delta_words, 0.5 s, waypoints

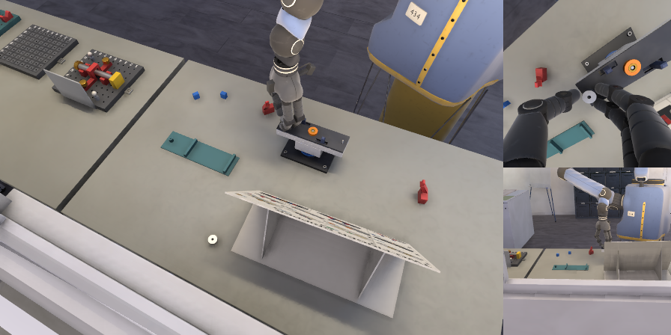R 45 776 645, -1 100 0, 42 0 -91, 24, tips 0 -24 176, 15 23 178, -15 23 178. Base. Camera 1746, -5 85 52, 100 6 0

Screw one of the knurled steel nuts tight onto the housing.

R left 1 near 2 ccw 55 open 1t500500500i500500500m500500500 B500500500
